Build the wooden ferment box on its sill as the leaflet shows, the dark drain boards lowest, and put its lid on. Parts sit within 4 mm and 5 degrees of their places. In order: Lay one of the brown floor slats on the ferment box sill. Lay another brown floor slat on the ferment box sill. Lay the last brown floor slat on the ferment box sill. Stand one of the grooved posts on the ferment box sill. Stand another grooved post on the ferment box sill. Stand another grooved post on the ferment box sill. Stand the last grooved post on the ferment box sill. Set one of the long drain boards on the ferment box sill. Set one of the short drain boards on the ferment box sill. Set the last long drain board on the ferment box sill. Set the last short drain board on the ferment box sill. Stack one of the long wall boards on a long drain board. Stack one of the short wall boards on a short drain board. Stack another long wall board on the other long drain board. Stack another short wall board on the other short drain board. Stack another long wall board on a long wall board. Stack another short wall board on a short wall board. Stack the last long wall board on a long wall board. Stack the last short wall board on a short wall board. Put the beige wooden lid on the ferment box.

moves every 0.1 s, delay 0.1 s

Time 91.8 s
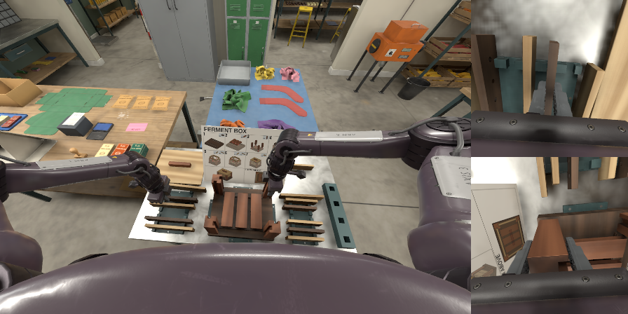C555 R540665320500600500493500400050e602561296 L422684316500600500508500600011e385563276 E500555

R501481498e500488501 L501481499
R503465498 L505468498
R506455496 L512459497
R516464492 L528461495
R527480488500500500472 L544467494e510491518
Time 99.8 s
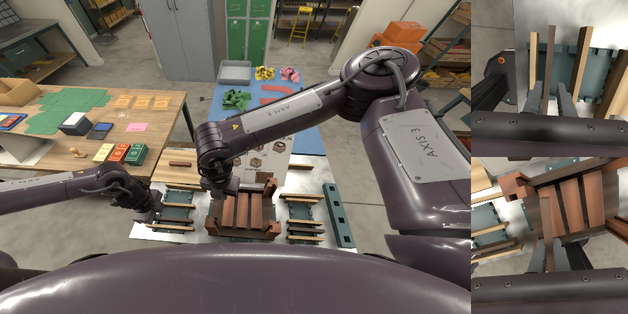C555 R489636301501600500598499478011e559538309 L425668292500600500508500600022e376556257 E500555

R479505508500489501500 L492509499
R490513504500494501500 L499505499
R498515501 L501501499
R501509499501500500500 L501499499
hold
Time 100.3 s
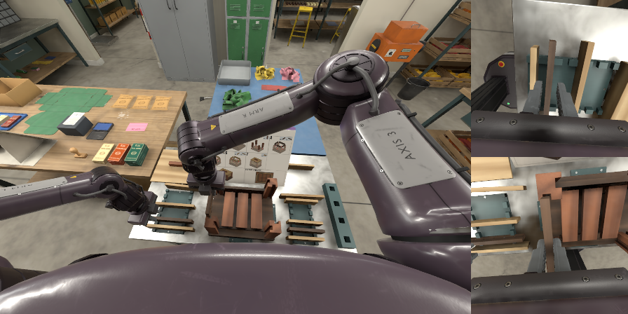C555 R481640304500600499600500493011e548539308 L421671292500600500508500600022e375556253 E500555

hold
hold
hold
hold
R501499499
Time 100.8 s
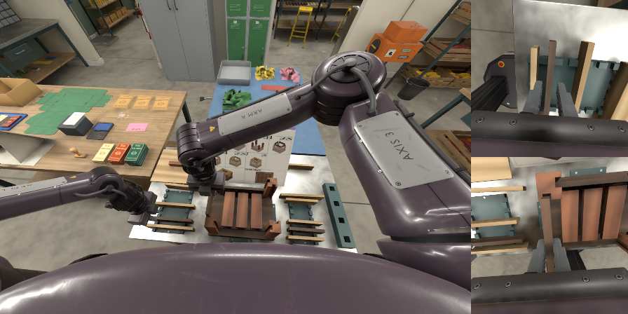C555 R481640304500600500600500493011e548540308 L421671292500600500508500600022e375556253 E500555

hold
hold
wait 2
R503500499 L503499499
hold
hold
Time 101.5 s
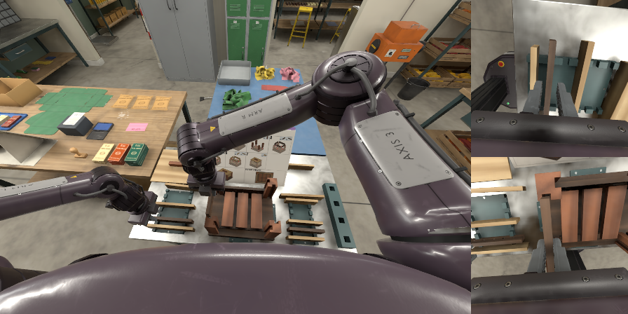C555 R481640304500600500600500493011e548540308 L421671292500600500508500600022e375556253 E500555

hold
R502503499 L501503499
R502507499 L501506499
R501514500 L501506500
R500521500 L502507499
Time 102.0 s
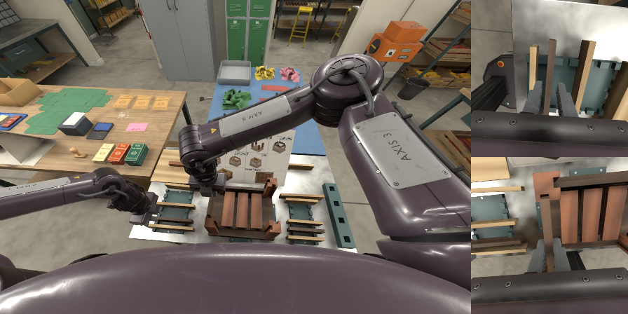C555 R481643304500600500600500493011e548541309 L421672292500600500508500600022e375557255 E500555

R501531499 L502511499
R501538499 L501514499
R501542498 L501515499
R501542499500500501500 L500514499e503508506
R501538499e495530497 L501511498e502510502
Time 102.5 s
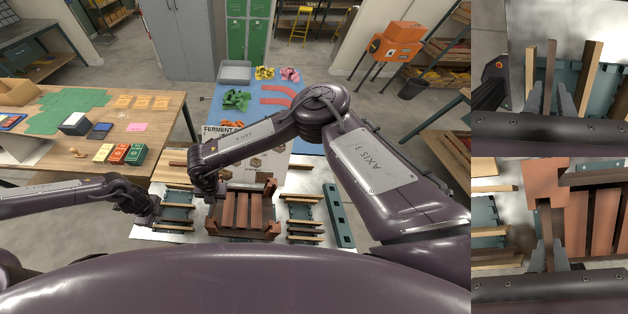C555 R481663304500600500600500493011e544552308 L421680292500600500508500600022e377559258 E500555

R501533499e498535496 L501508499
R502523499e500529496 L501506499
R502514499e501518497 L501505499
R501506499e498509498 L502503499
L501501499
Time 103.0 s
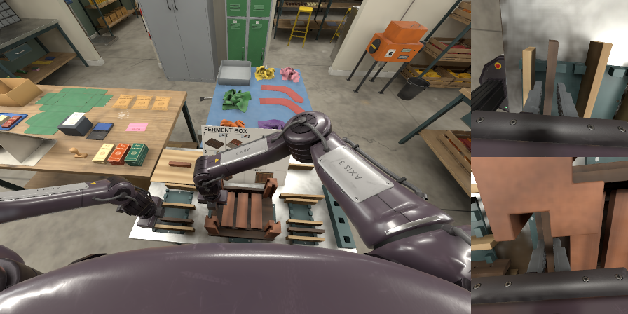C555 R481677304500600500600500493011e544567307 L421684292500600500508500600022e377562260 E500555

hold
R501500499500500500510 L500499499500500500478
R501500499500500500508
L501499499
hold
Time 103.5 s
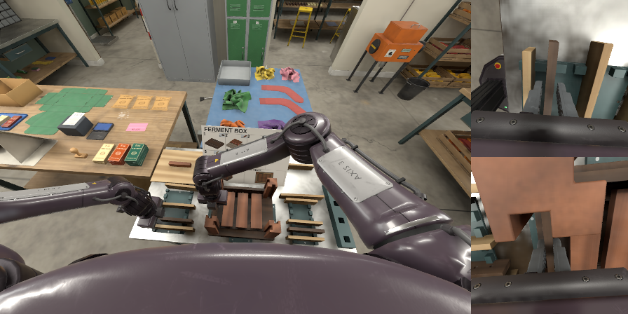C555 R481677305500600500600500493011e544567307 L421685292500600500508500600022e378562260 E500555

hold
hold
hold
hold
R501490499 L501491499
R503481498 L502480499
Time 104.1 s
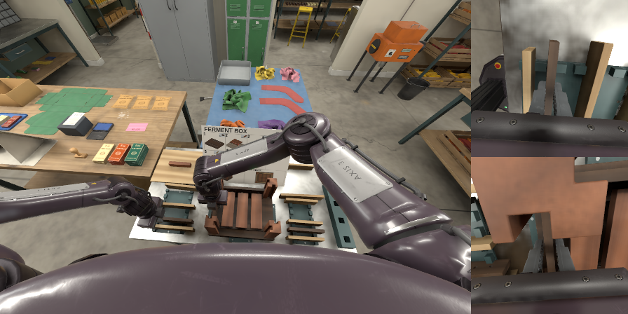C555 R481677304500600499600500493019e544567307 L421684292500600500508500600011e378562260 E500555

R512476497500505500500 L505464500
R524476496500510500500 L510451500
R542485494500517500500 L526451501
R557495492500524500503 L542458503
R564500492500528500500e560499497 L553466506
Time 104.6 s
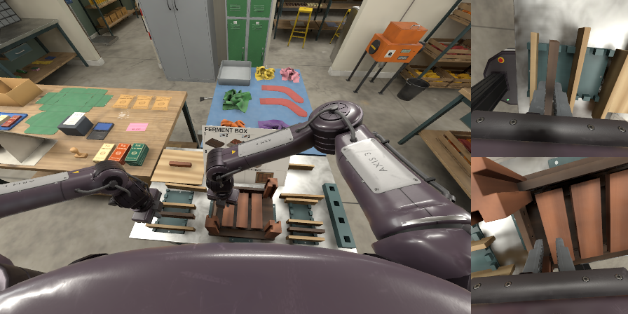C555 R495667303500600500596500473019e557562310 L430663293500600500508500600011e376557255 E500555

R565502492500528500500e559498491 L559473506e523499555
R564501491500528500500e560499485 L560476503e532498557
R564501489500528499500e562499478 L560477499e540493558
R563501487500528499500e560498471 L560476494500499499500e549480558
R564501485500528500500e559494463 L560476490e558468552
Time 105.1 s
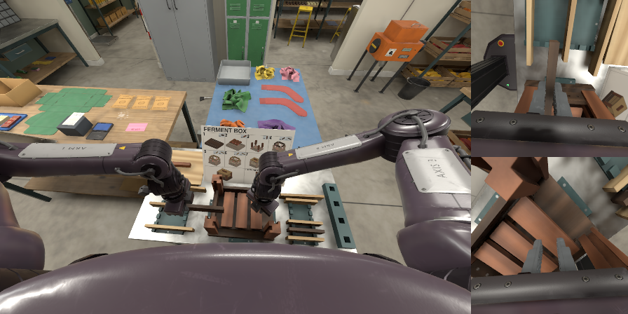C555 R530667297500600500568500427022e591561302 L461648294500600500508500600011e390556283 E500555

R564501484500529500500 L559476485e563467543
R563501481500529500500 L557477481e565469533
R561501477500529500500 L553478476e563473523
R557500475500528500500 L547481474e559477514
R548500476500524499500e531499433 L534493477e546490508
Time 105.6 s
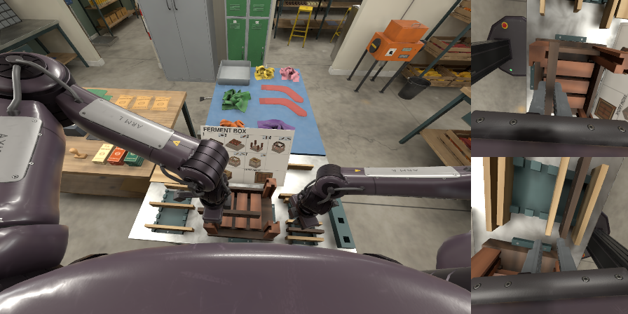C555 R564668287499600500518500402022e622558274 L491636285500600500507500600011e424539305 E500555

R537501479500519499500e519501443 L522505483e530503506
R522505487500511499500e510500467 L510513492
R508508495500505499500e503502490 L501516498
R502506499 L498511500
hold
